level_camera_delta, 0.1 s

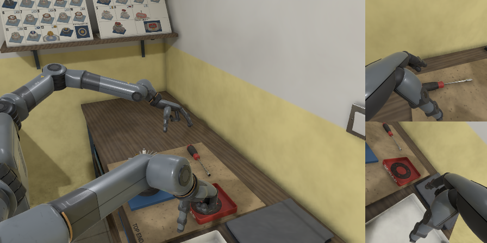R 28 553 599, -1 100 1, 68 0 73, 71, tips 17 -13 122, 29 105 124, 6 43 74, -13 40 66. L -30 580 1167, 24 85 -46, -89 0 -46, 96, tips 17 13 122, 29 -106 123, 6 -107 124, -13 -40 67. Base. Camera 738, -1 43 90, 100 2 0

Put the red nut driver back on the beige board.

R500500500500500500501t500500500i500500500m500500500r500500500 L472463487500501500500t500500500i500500500m500500500r500500500 B500500500
